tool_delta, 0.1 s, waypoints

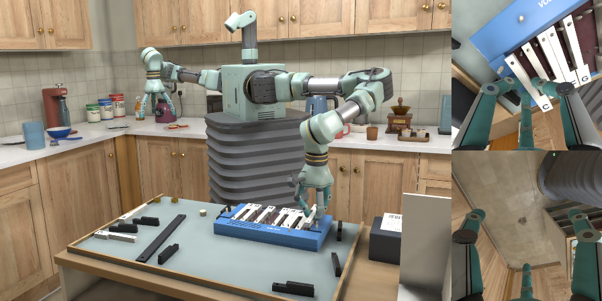R -318 228 1727, 0 100 0, 32 0 -95, 142, tips 0 -82 147, 71 41 147, -71 41 147. L 230 435 1021, -1 100 5, -89 -3 46, 17, tips 0 17 147, 13 -9 145, -13 -9 145. Base. Camera 505, -1 23 97, 100 4 0

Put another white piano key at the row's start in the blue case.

R500500500500500500500 L501500509499501500486t500495498i499504499m501503499 B500500500
